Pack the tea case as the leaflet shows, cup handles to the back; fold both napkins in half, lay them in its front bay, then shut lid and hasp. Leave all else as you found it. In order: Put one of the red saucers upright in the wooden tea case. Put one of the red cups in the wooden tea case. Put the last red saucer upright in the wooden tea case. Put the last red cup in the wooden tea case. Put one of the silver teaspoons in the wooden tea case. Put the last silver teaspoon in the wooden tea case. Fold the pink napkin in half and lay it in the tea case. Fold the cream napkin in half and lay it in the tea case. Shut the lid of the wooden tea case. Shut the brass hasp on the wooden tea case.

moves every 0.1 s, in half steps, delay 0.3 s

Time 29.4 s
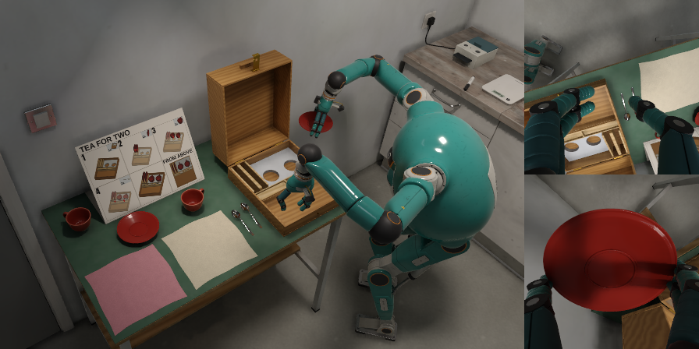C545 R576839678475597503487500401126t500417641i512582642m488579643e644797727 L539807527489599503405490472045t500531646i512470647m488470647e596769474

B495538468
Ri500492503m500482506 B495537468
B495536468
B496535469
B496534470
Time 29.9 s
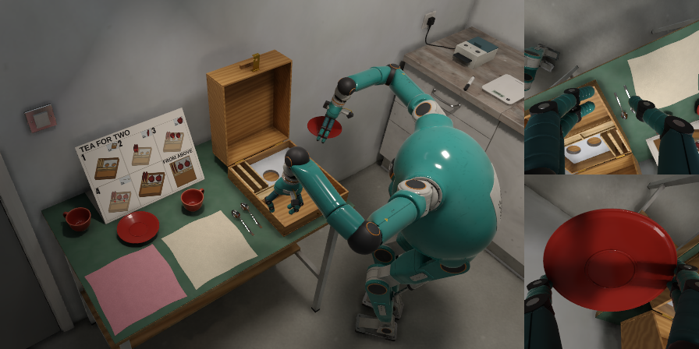C545 R585839669475597506475500403126t500417641i512582642m488579643e658797709 L529807524489599504402490484045t500531646i512470647m488470647e579769464

B496532472
B496530474
B496527476
B496524479
B497520482
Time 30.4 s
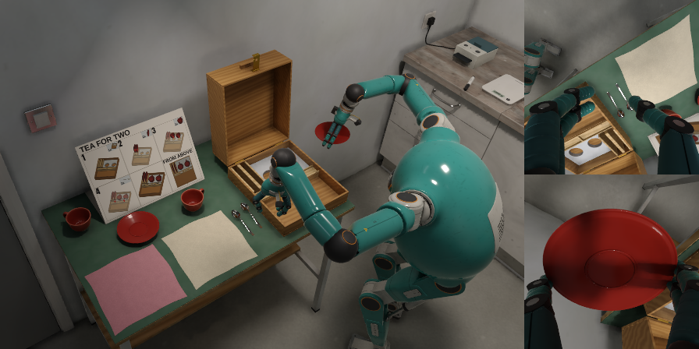C545 R592839661476597509464500407126t500417641i512581642m488579643e669797692 L520807523490599505401490495045t500531646i512470647m488470647e563769458

B498516486
B498513489
B498509492
L500500500 B499505496
hold
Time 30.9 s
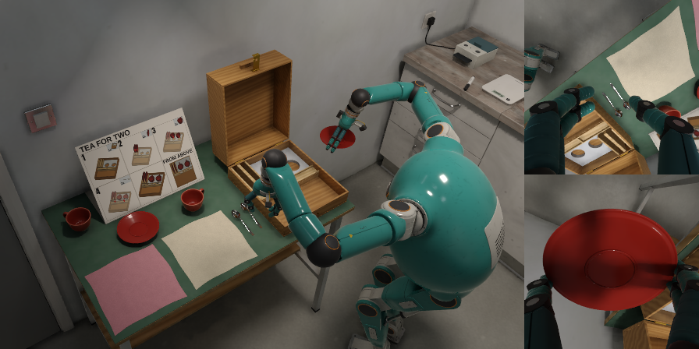C545 R596839655477597511457500410126t500417641i512581642m488579643e675797682 L515807522490599506401490502045t500531646i512470647m488470647e554769455

hold
hold
hold
hold
R486488493490508500500
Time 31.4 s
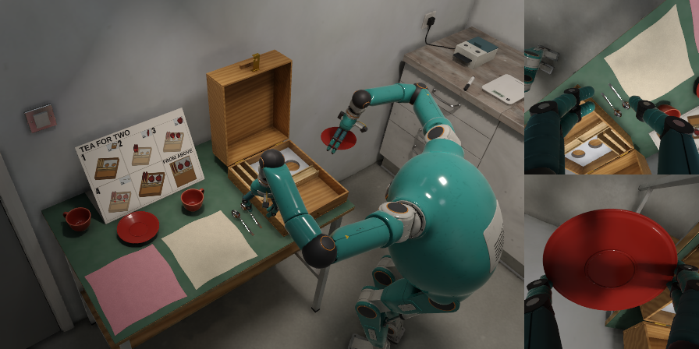C545 R597839654477597511456500410126t500417641i512581642m488579643e675797681 L514807522490599506401490503045t500531646i512470647m488470647e553769454

R471478485479518498500
R457468476469526498500
R445460470461532498500
R439458467457536498500
R436462464455538499500
